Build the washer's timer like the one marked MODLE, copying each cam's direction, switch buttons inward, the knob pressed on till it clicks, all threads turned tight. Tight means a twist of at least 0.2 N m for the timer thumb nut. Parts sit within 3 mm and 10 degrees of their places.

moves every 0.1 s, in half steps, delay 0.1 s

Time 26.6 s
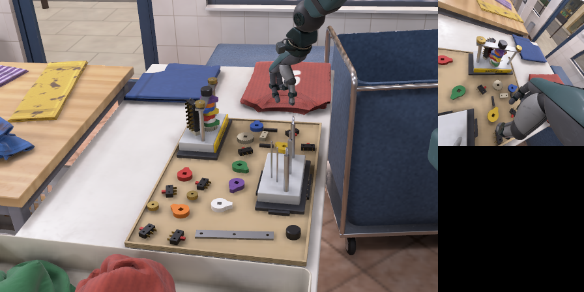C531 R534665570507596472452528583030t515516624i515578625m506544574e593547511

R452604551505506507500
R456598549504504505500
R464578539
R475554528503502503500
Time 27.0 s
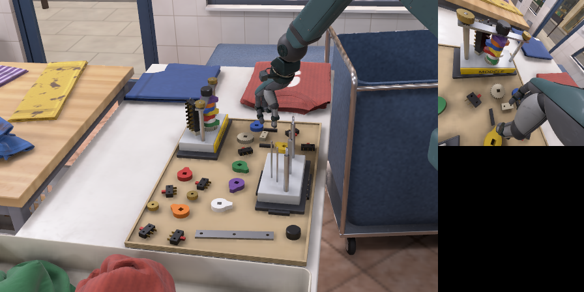C531 R524686580503596473454526585030t515516624i515578625m506544574e582564524

R485528515
R494512507
hold
hold
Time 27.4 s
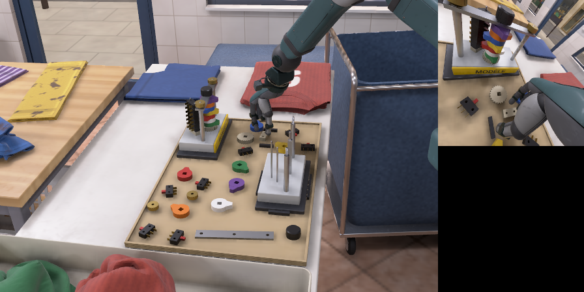C531 R521692583501596473454524585030t515516624i515578625m506544574e578572527

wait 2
R498500501500500500500
hold
R500500500
hold
R500502500
R503516503
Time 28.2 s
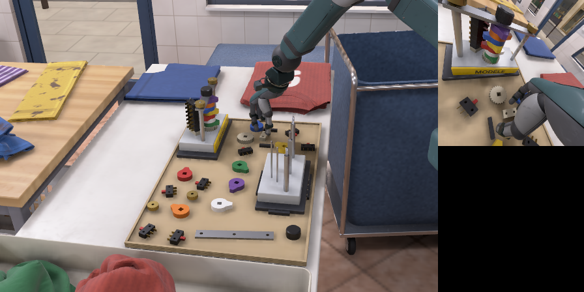C531 R521692583501596474454524585030t515516624i515578625m506544574e578572527

R504530505500502500500
R503528503
R503518501
hold
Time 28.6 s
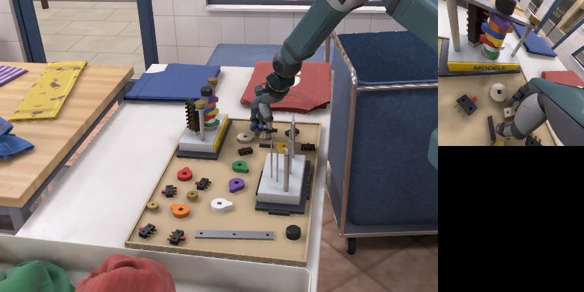C531 R522696584501596473455524586030t515516624i515578625m506544574e578575529

R504504498
R510504493i499500501
R518504490
R523504488499502498500
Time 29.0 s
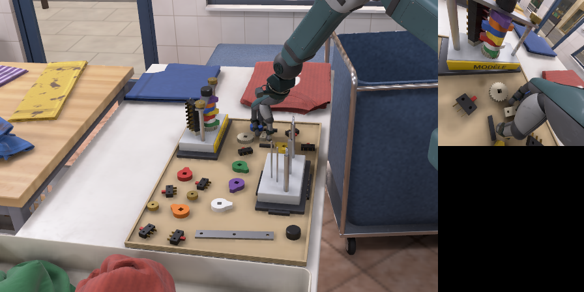C531 R522697584501597474455523586030t515516624i516578625m506544574e578575529

R523506488
R516506491
R508504494i499498500
R504492498i499497499
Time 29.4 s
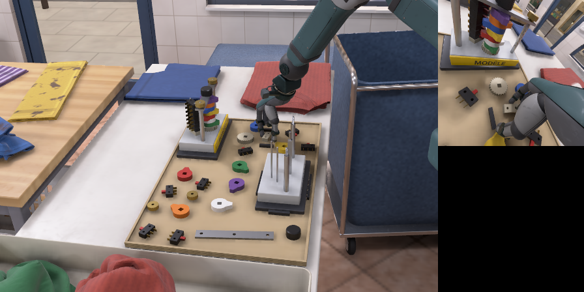C531 R526696582500597475455523586031t515516624i515580626m506544574e579573528

R502476499i499496499
R498462501i500498499
R498462501i501500500
R498472501i501501500
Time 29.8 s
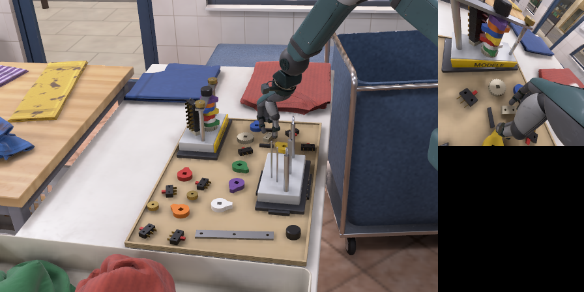C531 R526692582501597474455524586029t515516624i514576625m506544574e580570527

hold
R498496501
hold
hold
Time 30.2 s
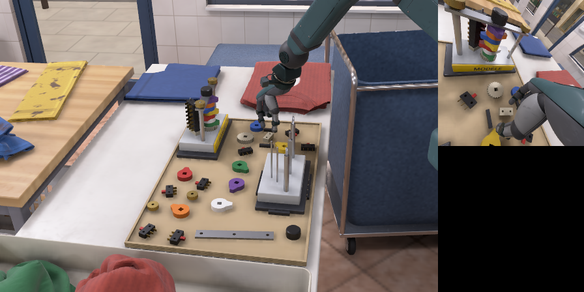C531 R526689582501596474455524586029t515516624i515577625m506544574e581568526

hold
hold
R506502500496518506500
R514504498490538513500
R521504498485556517500
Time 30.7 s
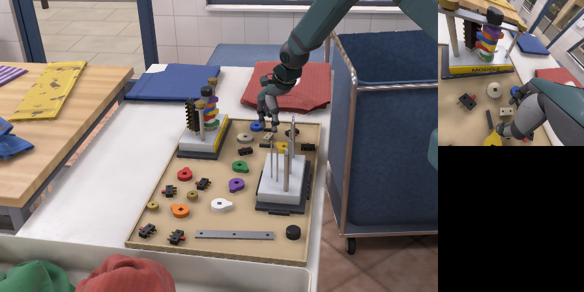C531 R526689582496596472462525589029t515516624i515577625m506544574e581568526

R523504499481568521500
R523506497482572523500
R522508495482570523500
R518506497486554519500
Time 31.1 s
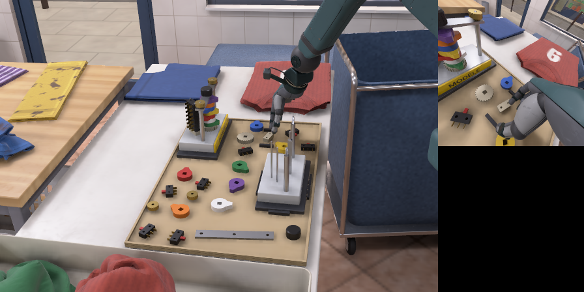C531 R529690581467589469503534594029t515516624i515577625m506544574e584566526

R514504498490538513500
R509504501494520507500
R504502500497508503500
hold
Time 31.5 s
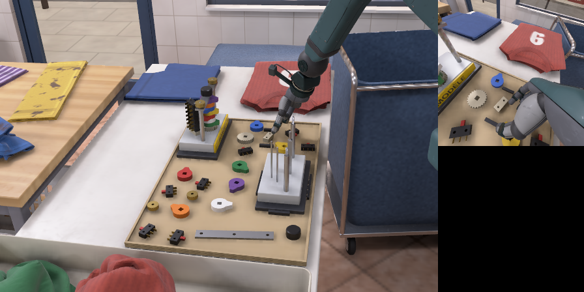C531 R531691581452584474522541589029t515516624i515577625m506544574e585565527

R500500500500500500500
R500500500
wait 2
R501518497
R502532495
R503530497
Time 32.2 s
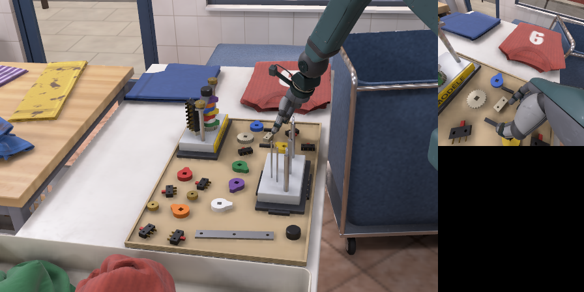C531 R531692581452584474522541589029t515516624i515577625m506544574e585566527

R502516499
R502506499
R497504499
R486504504i499502501
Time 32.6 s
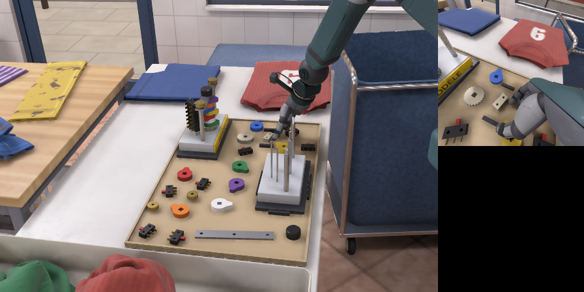C531 R532696580452584474522540589029t515516624i516577625m506544574e584568528

R473504507500498500500
R465504509500496500500
R466504506499496498500i500504501
R477504501i500505501
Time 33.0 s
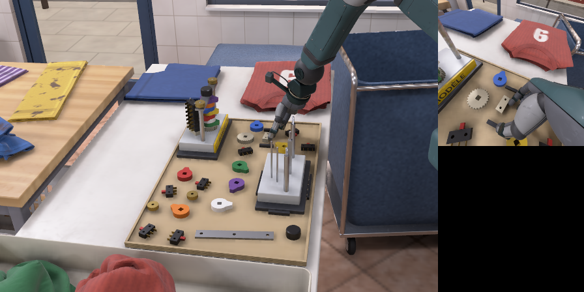C531 R528696582452584473521540589028t515516624i515575625m506544574e582570529

R488502498i500506500
R497486497500500500500i500507500
R497470497503498501500
R494474502518490507500i500502500
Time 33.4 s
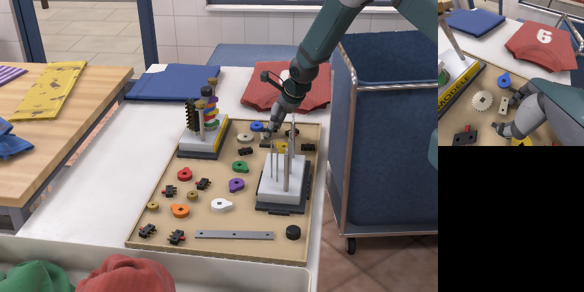C531 R526695583453584472520541589030t515516624i515578625m506544574e581570528

R492490508535480516500i500498500
R489502511546476517500i500497500
R489504511547476515500
R492502508538482512500
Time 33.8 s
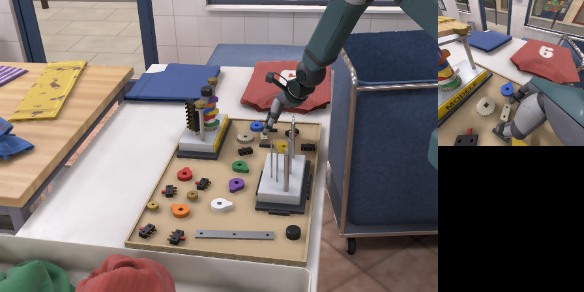C531 R524692585448584484506522597030t515516624i515579625m506544574e582568527

R495502504527488508500
R495500504515494505500
R498500501505498502500
R500500500503500501500
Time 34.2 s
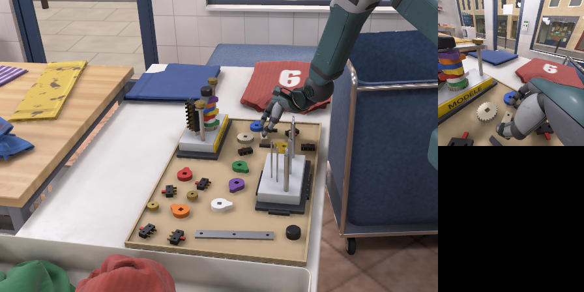C531 R523692586445583497496501600030t515516624i515578625m506544574e581571529

R500502500
hold
hold
hold
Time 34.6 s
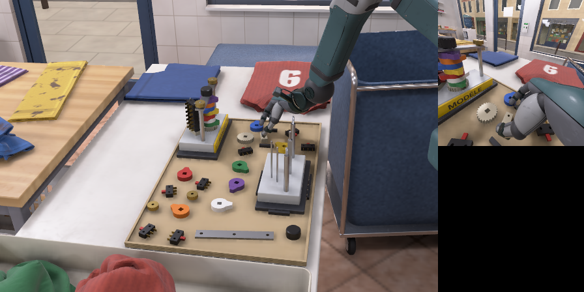C531 R523692587444583498496500600030t515516624i515578625m506544574e581572529

R503514501
R504530505
R504536505
R503530503
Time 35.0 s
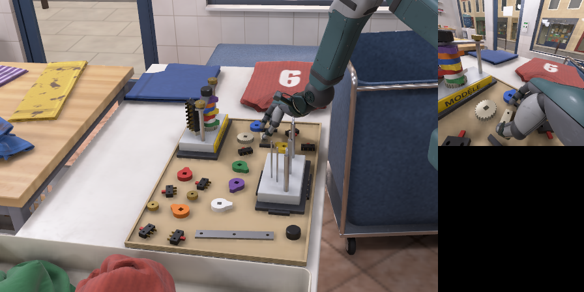C531 R523696587444583498496500600030t515516624i515578625m506544574e580574530

R503518501
R500508500
R500508500
Rt499500501
hold
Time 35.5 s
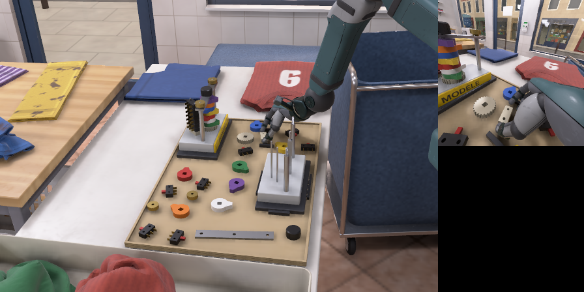C531 R523698587444583498496499600030t516516624i515578625m506544574e579577531

hold
Rt498499500
Ri500499500
R501510502
hold
Rt499504500i500495500
hold
Ri500495500
Rt499505500i500494500
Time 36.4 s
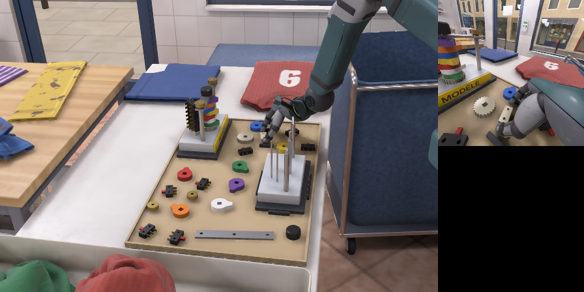C531 R523698587444583498496500600029t516516624i515577626m506544574e579577531

Ri500494500
hold
Rt499500500i500493500
Ri500492500
Ri500492499
Ri500491499
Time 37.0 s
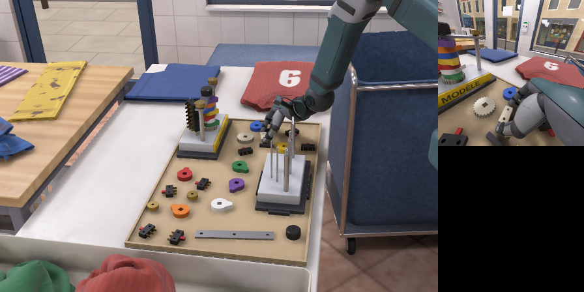C531 R523698588444583498496499600028t516516625i515574626m506544574e579577531

Ri500490499
Rt499501500
Ri500493500
Ri500492499
Ri500491499
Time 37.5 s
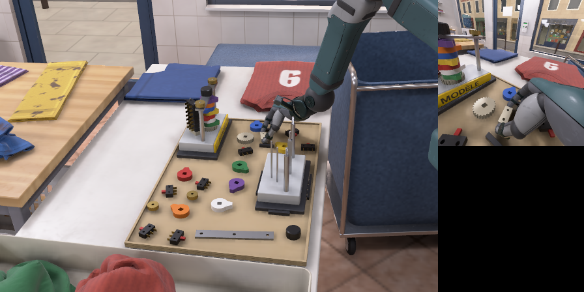C531 R523698588444583499496499600026t516515625i515568627m506544574e579577531

R498510496497500499500i500490499
Ri501490499
Ri501489499
Rt500505500i501491498
Rt500509499i501488496m500500498
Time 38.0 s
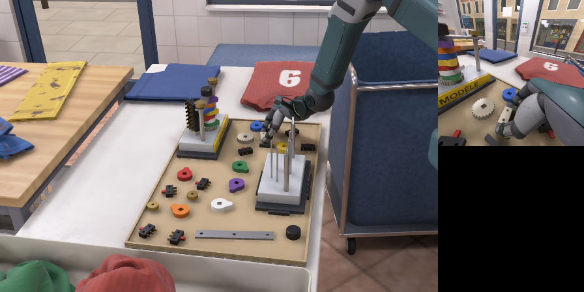C531 R524698588444583499496499600025t515515625i515566627m506544574e580577532

Rt501514498i502484495m500500497
hold
Ri502484495m500500497
Rm500500497
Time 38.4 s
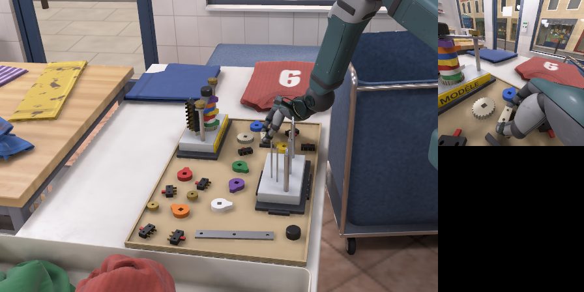C531 R524698588444583499496499600022t516517625i515565627m506544572e580577532

R500506494m500500497
R497494484497490488500
R496476471499478477500m500500497
R492454456502460458500t500511498i502486496m500500497
